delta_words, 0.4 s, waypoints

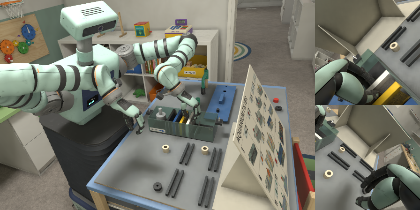R -125 444 586, 0 100 0, 84 0 -55, 17, tips 12 24 105, 20 54 105, 5 55 106. L 73 529 736, -1 100 0, -92 -1 38, 9, tips 13 -27 104, 20 -49 106, 6 -49 105. Base. Camera 1364, -6 52 85, 99 11 0

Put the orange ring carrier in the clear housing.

R right 0 open 1t500501500m500499500 L right 17 up 27 away 10 tipaway 0 open 7t500502500i500496500m500496500 B500500500
